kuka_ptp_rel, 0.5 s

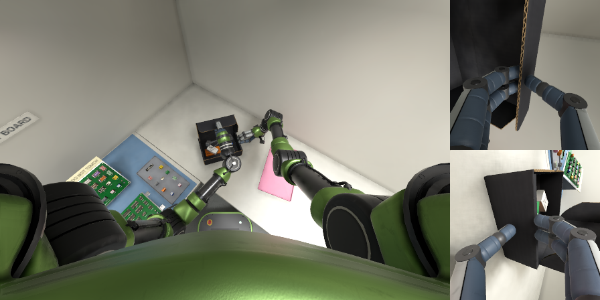R joints 4 32 42 21 -83 -115, 583 -101 66, -25 85 -46, -13 44 89, 25, tips 0 -22 146, 12 21 146, -12 21 146. L joints -43 -2 94 -107 -61 -83, 573 38 230, 87 27 -41, 39 12 91, 1, tips 0 8 142, 12 -10 146, -12 -10 146. Torso joints 777. Base. Head 0 63. Camera 93 -1 903, 45 0 -89, 0 -100 0

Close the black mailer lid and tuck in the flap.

R: PTP_REL {A1 0.01, A2 -0.13, A3 0.26, A4 0.00, A5 -0.10, A6 0.03}
R: GRIP(10.0)
L: PTP_REL {A1 3.93, A2 7.18, A3 15.30, A4 41.96, A5 -12.73, A6 -39.23}
L: GRIP(22.1)
L: SET_thumb({thumb_x 0.0, thumb_y 14.0, thumb_z 3.2})
L: SET_index({index_x 0.0, index_y -10.1, index_z 1.2})
L: SET_middle({middle_x 0.0, middle_y -10.2, middle_z 1.2})
